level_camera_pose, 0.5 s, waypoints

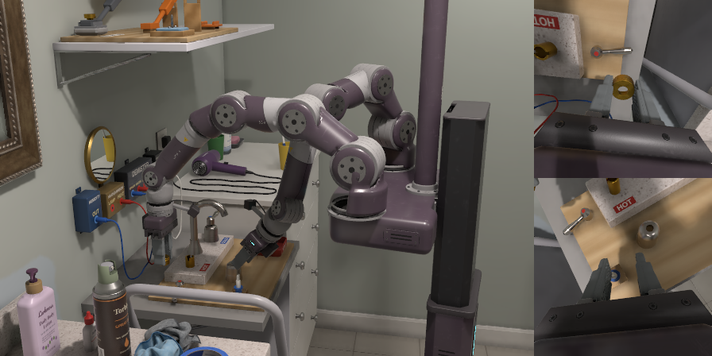R -73 672 1491, -53 77 37, 56 -2 83, 38. L -277 650 1463, -1 100 0, -28 0 -96, 31. Base. Camera 782, 0 29 96, 100 1 0
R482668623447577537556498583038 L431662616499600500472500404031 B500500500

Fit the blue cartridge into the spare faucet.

R480669616443577528543498590038 L431662616499600500472500404000
